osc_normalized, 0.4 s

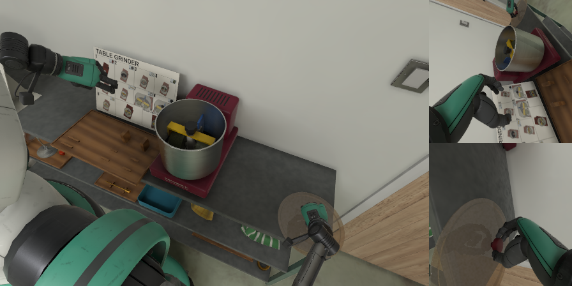R 493 -566 36, 31 -43 -85, 82 58 0, 28, tips 15 25 124, 23 68 125, 6 68 125, -10 41 64, -21 39 58. L 403 226 359, 52 24 -82, -42 91 0, 56, tips 15 -11 125, 23 -82 125, 6 -82 125, -10 -40 66, -22 -39 60. Base. Camera 39 -325 833, 58 23 -78, 46 -89 8

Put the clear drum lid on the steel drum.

[0.013, 0.036, 0.240, 0.000, 0.000, 0.000, 0.75, -0.007, -0.008, 0.010, 0.001, -0.018, -0.004, -0.005, -0.021, -0.005, 0.001, -0.001, -0.022, 0.002, 0.000, -0.019, 0.000, 0.000, 0.000, 0.000, 0.000, 0.000, -0.17, 0.000, 0.000, 0.000, 0.000, 0.000, 0.000, 0.000, 0.000, 0.000, 0.000, 0.000, 0.000, 0.000, 0.000, 0.000, 0.000, 0.000, 0.000]
